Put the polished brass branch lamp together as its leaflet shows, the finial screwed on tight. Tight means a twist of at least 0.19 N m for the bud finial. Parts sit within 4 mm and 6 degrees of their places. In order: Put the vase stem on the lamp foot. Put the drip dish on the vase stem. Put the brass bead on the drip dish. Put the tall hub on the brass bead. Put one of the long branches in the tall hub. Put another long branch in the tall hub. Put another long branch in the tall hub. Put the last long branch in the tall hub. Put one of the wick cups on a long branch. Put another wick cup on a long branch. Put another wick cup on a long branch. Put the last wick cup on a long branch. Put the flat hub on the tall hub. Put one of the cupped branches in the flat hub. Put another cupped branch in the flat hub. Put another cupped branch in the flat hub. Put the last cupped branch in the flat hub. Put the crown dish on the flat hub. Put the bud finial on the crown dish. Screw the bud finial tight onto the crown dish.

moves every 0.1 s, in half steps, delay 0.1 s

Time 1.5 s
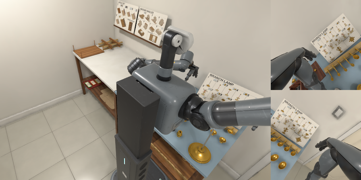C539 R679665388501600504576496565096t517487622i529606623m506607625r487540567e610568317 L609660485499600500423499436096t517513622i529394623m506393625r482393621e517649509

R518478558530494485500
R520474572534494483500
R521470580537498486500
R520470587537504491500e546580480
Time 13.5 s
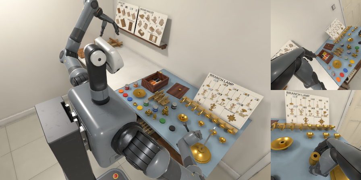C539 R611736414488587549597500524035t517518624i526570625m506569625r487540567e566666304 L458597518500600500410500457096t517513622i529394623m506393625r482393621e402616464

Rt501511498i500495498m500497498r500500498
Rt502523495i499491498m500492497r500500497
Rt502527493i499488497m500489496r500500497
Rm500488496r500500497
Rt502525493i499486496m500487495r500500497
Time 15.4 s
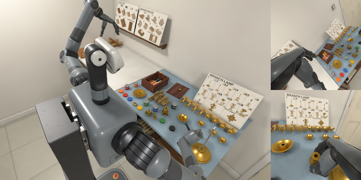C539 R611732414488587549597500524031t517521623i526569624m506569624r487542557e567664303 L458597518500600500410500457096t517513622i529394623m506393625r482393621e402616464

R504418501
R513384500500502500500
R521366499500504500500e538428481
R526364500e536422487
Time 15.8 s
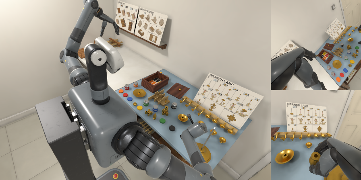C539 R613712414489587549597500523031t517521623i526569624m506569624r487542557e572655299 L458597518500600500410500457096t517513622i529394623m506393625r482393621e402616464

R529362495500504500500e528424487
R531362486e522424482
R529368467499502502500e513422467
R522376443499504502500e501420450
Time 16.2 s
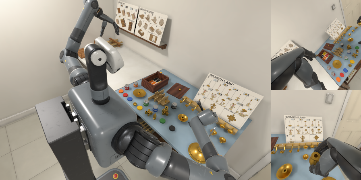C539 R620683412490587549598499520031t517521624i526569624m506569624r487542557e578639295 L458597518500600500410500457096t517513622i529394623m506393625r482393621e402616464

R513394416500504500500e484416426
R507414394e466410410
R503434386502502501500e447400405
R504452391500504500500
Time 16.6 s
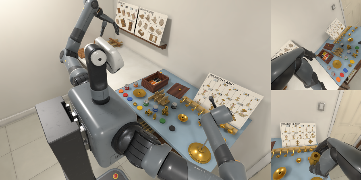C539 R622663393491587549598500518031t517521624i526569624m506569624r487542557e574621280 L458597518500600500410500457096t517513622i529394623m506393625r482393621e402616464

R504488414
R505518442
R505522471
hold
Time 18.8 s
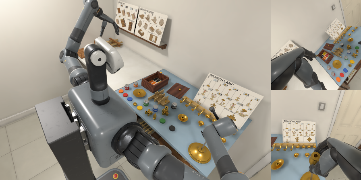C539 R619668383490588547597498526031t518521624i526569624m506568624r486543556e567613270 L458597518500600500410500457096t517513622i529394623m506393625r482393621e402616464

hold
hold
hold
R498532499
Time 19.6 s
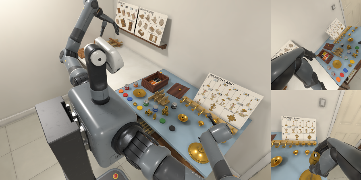C539 R620681383490588547597498526031t517521623i526569625m506568624r486543556e568620271 L458597518500600500410500457096t517513622i529394623m506393625r482393621e402616464

R498582499e501552511
R498582499e500550513
R497582500
R498582499
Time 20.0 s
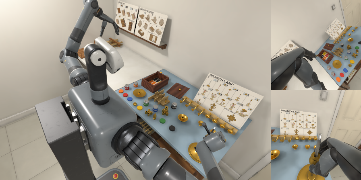C539 R620699383490588547597498526031t517521623i526569625m506568624r486543556e568632273 L458597518500600500410500457096t517513622i529394623m506393625r482393621e402616464

R498580499
R498576499
R497570500498500499500
R497552500
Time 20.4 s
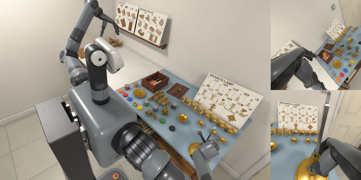C539 R620715383490588547597498526031t517521623i526570625m506569625r486543556e566645276 L458597518500600500410500457096t517513622i529394623m506393625r482393621e402616464

R498532499500500500500
R498512499
hold
hold
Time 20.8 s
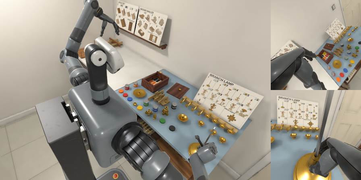C539 R620725383490588546597497526031t517521623i526570625m506569625r486543556e564651278 L458597518500600500410500457096t517513622i529394623m506393625r482393621e402616464

hold
R497500500t501519496i499490498m500489496
Rt500506499i500496499m500496499
Rt500499500i500501500m500501500
Ri500501500m500501500
Rt500498500i500502500m500501500
Rt500498500i500502500m500501500
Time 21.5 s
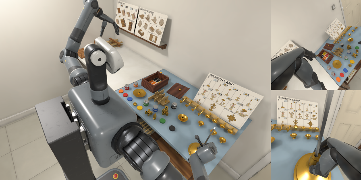C539 R619725383490588546597497526035t517520624i526572625m506571625r486543556e564651278 L458597518500600500410500457096t517513622i529394623m506393625r482393621e402616464

Rt500495500i501506500m500506500r500499502
Rt500491500i501510500m500512499r500499505
Rt500494500i501508500r500499505
Rm500505500r500499505
Ri500501500r500499505
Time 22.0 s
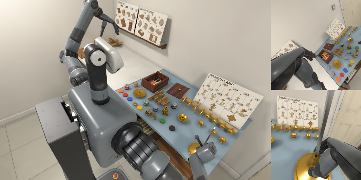C539 R619725383490588546597498526053t517512624i527581625m506582624r487542561e564651278 L458597518500600500410500457096t517513622i529394623m506393625r482393621e402616464

Rm500499500r500499504
Rr500499503
hold
hold
hold
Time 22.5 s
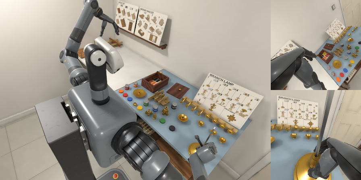C539 R619725383490588546597497526054t517511624i527582625m506582624r487540566e564651278 L458597518500600500410500457096t517513622i529394623m506393625r482393621e402616464

hold
R503500500
hold
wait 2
R503486487
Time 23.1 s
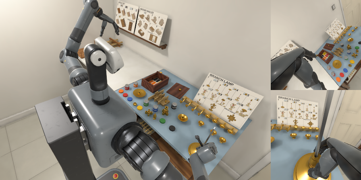C539 R620725383490588546597498526054t517511624i527582625m506582624r487540566e564651278 L458597518500600500410500457096t517513622i529394623m506393625r482393621e402616464

R507470472
R507464465
R507466465e503452474
R509464466
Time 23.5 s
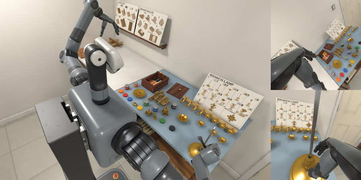C539 R621719377490588546597497526054t517511624i527582625m506582624r487540566e564646274 L458597518500600500410500457096t517513622i529394623m506393625r482393621e402616464

R508466471
R504480482
R501494493
hold
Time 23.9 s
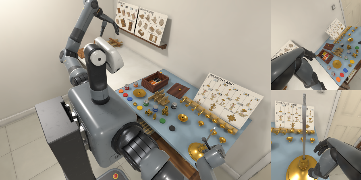C539 R622713372490588546597497526054t517511624i527582625m506582624r487540566e564638270 L458597518500600500410500457096t517513622i529394623m506393625r482393621e402616464

hold
hold
Rt500497500i500503500m500495499
Rt500490501i501511501m500482490
Rt500482500i502518500m500469473
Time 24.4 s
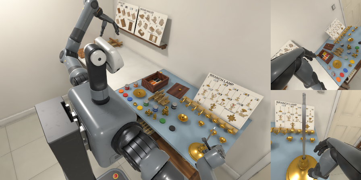C539 R622714372490588546597498526055t516510624i527584625m506579623r487540566e564637270 L458597518500600500410500457096t517513622i529394623m506393625r482393621e402616464

Rt501480498i502517498m500469462
Ri501511498m500482464
Rt500493498
hold
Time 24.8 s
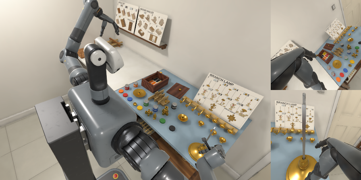C539 R622714372490588546597498526069t517489622i529605624m506544580r487540566e564637270 L458597518500600500410500457096t517513622i529394623m506393625r482393621e402616464

Rm500500497
hold
hold
R504472501497498500500t500510502i500497501
R510440503496496499500t500516501i499491501
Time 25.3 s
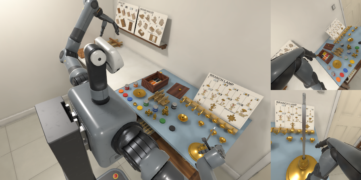C539 R622713372490588546597498526070t517488622i529605624m506544575r487540566e564637270 L458597518500600500410500457096t517513622i529394623m506393625r482393621e402616464

R524418511493496499500t500517496i499489501
R538412520492494501500t500513491i499489499
R562412528492494501500t500512486i499489493
R577424535490494500500t500511489i499488487
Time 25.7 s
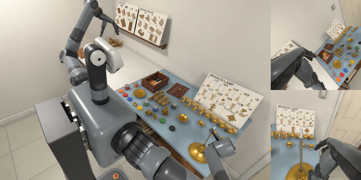C539 R627698374489590542596499529045t517507619i528592625m506544575r487540566e568625272 L458597518500600500410500457096t517513622i529394623m506393625r482393621e402616464

R582440539490494500500t500511493i499489486
R577456538491494498500t500503497i499490491
R566474536493494499500t500504499i500496496
R551490530496496499500i500497499
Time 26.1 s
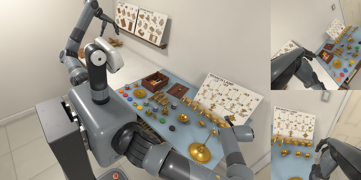C539 R646684382487593535594501534024t517519607i527575609m506544575r487540566e576622283 L458597518500600500410500457096t517513622i529394623m506393625r482393621e402616464

R529498518497498498500t500501500
Rt501504499i500494498m500500498r500500498
Rt500499500i500499500m500500501r500501500
Rt501504499i500495499m500500499r500500499
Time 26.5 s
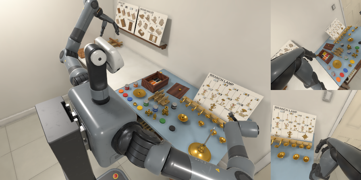C539 R651684386486594532593501536018t517522607i526571608m506544574r487540566e579624290 L458597518500600500410500457096t517513622i529394623m506393625r482393621e402616464

Rt500499501i500500501m500500501r500500501
Rt500501500i500497500m500500499
Rt499498501i500502501m500500501 B500500502
Rt500499500 B500500508
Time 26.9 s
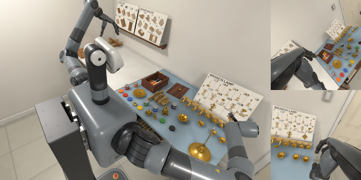C539 R651684385487594532593501536017t518523607i526569608m506544574r487540566e579624290 L458597518500600500410500457096t517513622i529394623m506393625r482393621e402616464

R500500500 B500500518
Rt500499500 B500500530
R496500505 L494500501 B500500539
B500500547
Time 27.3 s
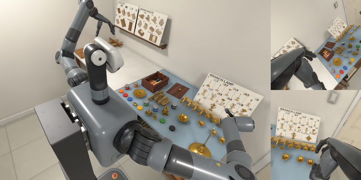C539 R649684397485594532591501541019t517522607i526571609m506544575r487540566e582624295 L448596517500600500413500451096t517513622i529394623m506393625r482393621e397616461

R498498503 B500500554
B500500561
L498500499 B500500566
B500500571
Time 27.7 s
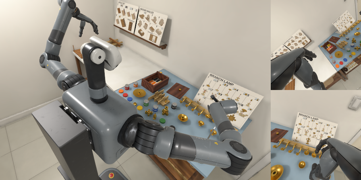C539 R639684424480594529584501554019t517521608i526571609m506544575r487540566e588624315 L423597514500600500421500439096t517513622i529394623m506393625r482393621e380616449

R499500502 B501500576
B501500580
L498500499 B500500582
B500500583
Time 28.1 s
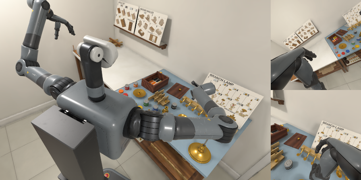C539 R614684466474594523568501573020t517521608i526571609m506544575r487540566e592624344 L383597499500600500438500421096t517513622i529394623m506393625r482393621e359617429

B501500582
B501500581
R500500500 B501500579
B501500574
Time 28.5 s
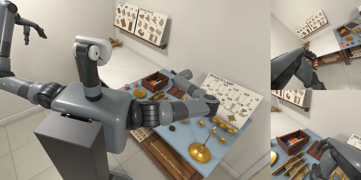C539 R581684499469594516548501588020t517521608i526571609m506544575r487540566e589624376 L348597475500600500459500409096t517513622i529394623m506393625r482393621e343617401

B500500569
R501498498 B500500563
R502498497 L501498498 B501500556
B501499548
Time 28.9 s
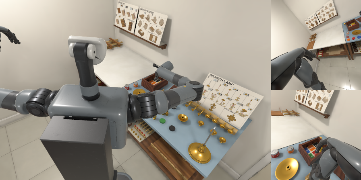C539 R547684520466594509529501596020t517521608i526571609m506544575r487540566e580624403 L325597449500600500479500402096t517513622i529394623m506393625r482393621e334617375

R504502501 B500499541
L503500502 B500499532
B501499522
R504500498 L502498501 B501499512
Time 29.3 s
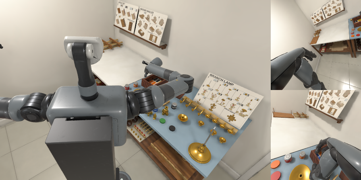C539 R529684528466594506519501598020t517521608i526571609m506544575r487540566e573624417 L315597434500600500489500401096t517513622i529394623m506393625r482393621e332617358

L503498505
hold
L503500500
hold
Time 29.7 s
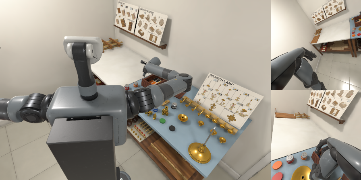C539 R526684530465594505517501599020t517521608i526571609m506544575r487540566e571624420 L313597432500600500491500400096t517513622i529394623m506393625r482393621e331616356

hold
hold
hold
hold
R500522516500498497500 B500500500
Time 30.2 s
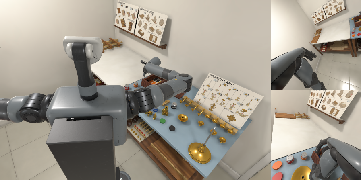C539 R526684530465594505517501599020t517521608i526571609m506544575r487540566e571624419 L313597432500600500491500400096t517513622i529394623m506393625r482393621e331616356

R499546527498496496500
R497576520497496495500
R500596503496496492500
R504612485497494490500
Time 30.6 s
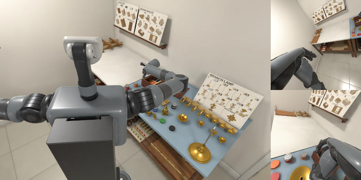C539 R525693534468595503515502599020t517521608i526571609m506544575r487540566e567629424 L313597432500600500491500400096t517513622i529394623m506393625r482393621e331616356

R506612477497494490500
R503608477498496493500e482544501
R501596486498496493500e475536509
R501582493
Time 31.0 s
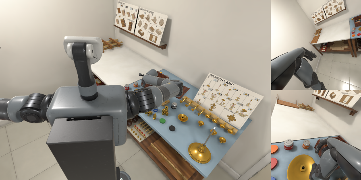C539 R526717530474596499511504599020t517521608i526571609m506544575r487540566e563639425 L314597431500600500491500400096t517513622i529394623m506393625r482393621e331616356

R500564497
R500536497
hold
hold
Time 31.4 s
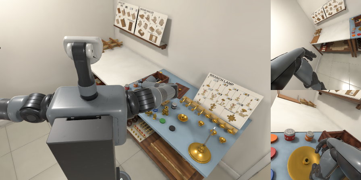C539 R526731529475597498510505599020t517521608i526571609m506544575r487540566e558645426 L313597432500600500491500400096t517513622i529394623m506393625r482393621e331616356

R500500500
hold
R497502500
R486514499
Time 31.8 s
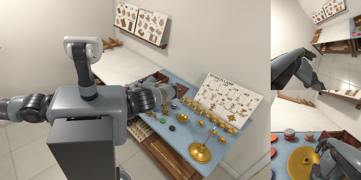C539 R526731528476597498510504599020t517521608i526571609m506544575r487540566e558645426 L313597431500600500491500400096t517513622i529394623m506393625r482393621e331616356

R473528499
R473534499
R480534500
R490532500
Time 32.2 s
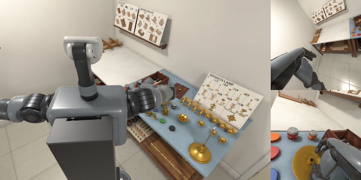C539 R522736528475597498510505599020t517521608i526571609m506544575r487540566e554649427 L313597431500600500491500400096t517513622i529394623m506393625r482393621e331616356

R497526500
R501516498
hold
hold
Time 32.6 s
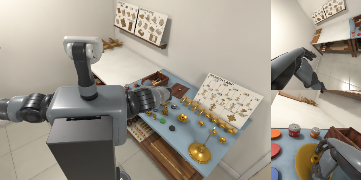C539 R520741529475597498510504599019t517521608i526571609m506544575r487540566e551652428 L313597431500600500491500400096t517513622i529394623m506393625r482393621e331616356

Rt500502500i500497500
Rt500505500i500495500
hold
Ri500495500
Rt500498500i500495500
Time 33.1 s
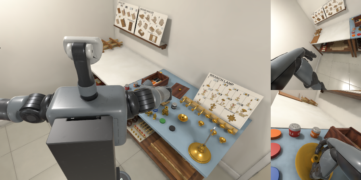C539 R520741528475597498510505599014t518525608i526567609m506544575r487540566e551652428 L313597431500600500491500400096t517513622i529394623m506393625r482393621e331616356

Ri500495500
Rt500502499i500497498m500500499
Rt500511497i499492495m500500497r500500498
Rt502518494i499486492r500500497
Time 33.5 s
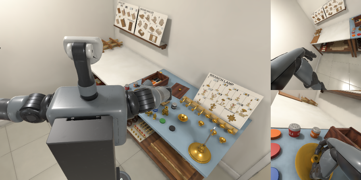C539 R520741529475597498510505599013t518524607i525563609m506544575r487540566e551652428 L313597432500600500491500400096t517513622i529394623m506393625r482393621e331616356

Rt502518493i499484491m500500497r500500497
Rt502519492i498482490m500500497r500500497
Rm500500497r500500497
Rt503519492m500500497r500500497
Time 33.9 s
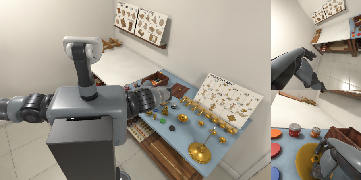C539 R520741528475597498510504599010t517527607i525563608m506544571r487540563e551652428 L313597431500600500491500400096t517513622i529394623m506393625r482393621e331616356

Rm500500497r500500497
hold
R503502500m500500497r500501498
R503490500
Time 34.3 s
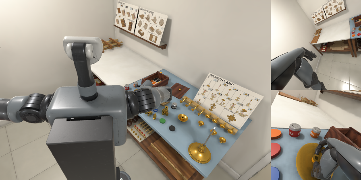C539 R520741528475597498510504599009t516528607i525563609m506544567r487540559e551652427 L313597431500600500491500400096t517513622i529394623m506393625r482393621e331616356

R503474500
R499460502t506518492m500501498r500501499
R499450502502498501500
R496436492500488500500
